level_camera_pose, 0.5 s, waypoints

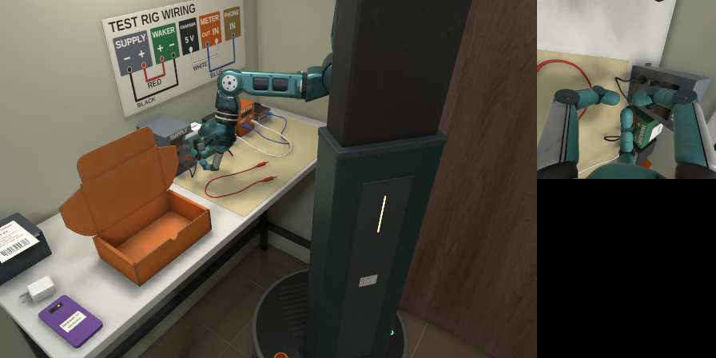R -199 561 923, -59 78 24, -40 -53 75, 20, tips 0 -19 137, 16 9 137, -15 9 137. Base. Camera 641, -1 57 82, 100 1 0
R450640481441578524460447575020t500500500i500500500m500500500 B500500500

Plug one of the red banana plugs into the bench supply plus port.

R463640486437574524509476597019t500501500 B501500500
